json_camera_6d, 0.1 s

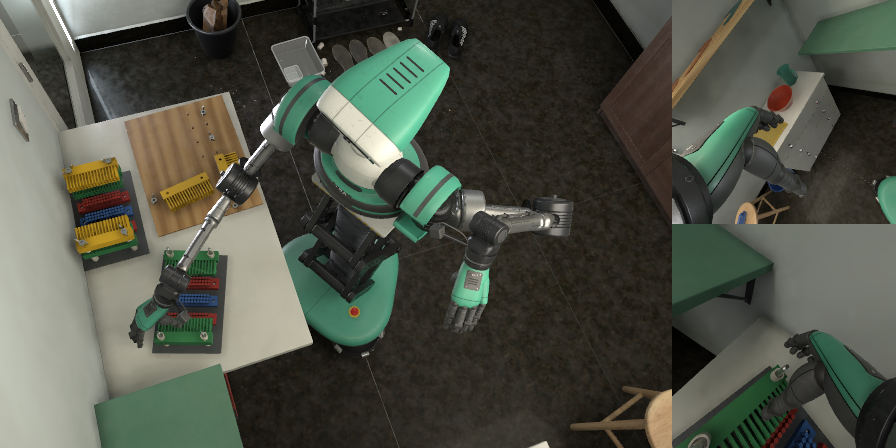R -493 307 1643, 3 58 81, -88 40 -25, 96, tips 15 -11 123, 21 105 124, 4 100 125, -13 100 123, -28 94 107. L 266 179 1352, -8 41 91, 19 -89 42, 96, tips 15 12 123, 21 -106 124, 4 -106 125, -13 -107 122, -28 -104 102. Base. Camera 1766, 7 -41 -91
{"right": {"position": [-0.493, 0.307, 1.643], "rotation": [0.469, 0.712, -0.523, -0.883, 0.398, -0.249], "gripper": 0.096, "thumb": [0.015, -0.011, 0.123], "index": [0.021, 0.105, 0.124], "middle": [0.004, 0.100, 0.125], "ring": [-0.013, 0.100, 0.123], "little": [-0.028, 0.094, 0.107]}, "left": {"position": [0.266, 0.179, 1.352], "rotation": [-0.978, -0.207, 0.012, 0.193, -0.886, 0.421], "gripper": 0.096, "thumb": [0.015, 0.012, 0.123], "index": [0.021, -0.106, 0.124], "middle": [0.004, -0.106, 0.125], "ring": [-0.013, -0.107, 0.122], "little": [-0.028, -0.104, 0.102]}, "base": [0.000, 0.000, 0.000]}

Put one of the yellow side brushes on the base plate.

{"right": {"position": [-0.493, 0.307, 1.643], "rotation": [0.468, 0.712, -0.523, -0.883, 0.398, -0.249], "gripper": 0.096, "thumb": [0.015, -0.012, 0.123], "index": [0.021, 0.106, 0.124], "middle": [0.004, 0.107, 0.126], "ring": [-0.013, 0.107, 0.122], "little": [-0.028, 0.104, 0.102]}, "left": {"position": [0.266, 0.179, 1.352], "rotation": [-0.978, -0.207, 0.012, 0.193, -0.886, 0.421], "gripper": 0.096, "thumb": [0.015, 0.012, 0.123], "index": [0.021, -0.106, 0.124], "middle": [0.004, -0.106, 0.125], "ring": [-0.013, -0.107, 0.122], "little": [-0.028, -0.104, 0.102]}, "base": [0.000, 0.000, 0.000]}
